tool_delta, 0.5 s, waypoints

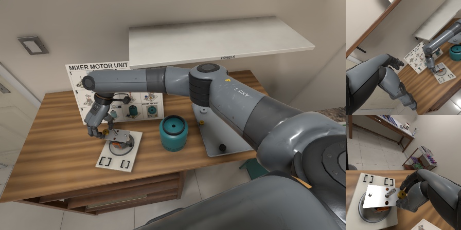R -280 560 333, 0 100 0, -63 0 -78, 28, tips 17 24 124, 26 69 124, 6 69 124, -13 40 66. L -423 102 136, -1 100 0, -1 0 -100, 96, tips 17 13 122, 29 -106 123, 6 -107 125, -18 -107 121. Base. Head -20 54. Camera 1589, 0 80 59, 100 0 0

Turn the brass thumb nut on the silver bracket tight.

R500501500500501460483t501514497i500493499m500493499r500500498 L498500500500500500500 B500500500
